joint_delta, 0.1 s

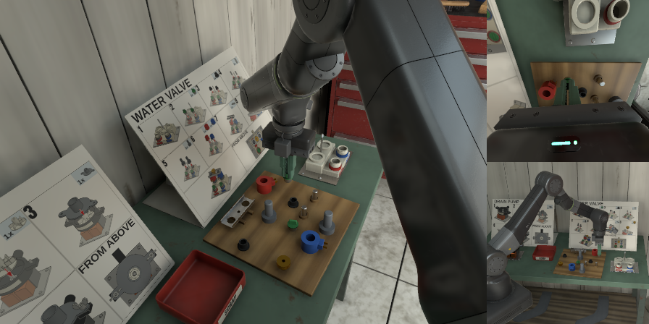R joints 6 60 63 0 56 48, 673 -130 62, 0 0 -100, -81 -59 0, 4. Torso joints 472. Camera 137 208 596, 73 -30 -62, -44 -90 -7

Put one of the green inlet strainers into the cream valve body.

R541509454499538464496
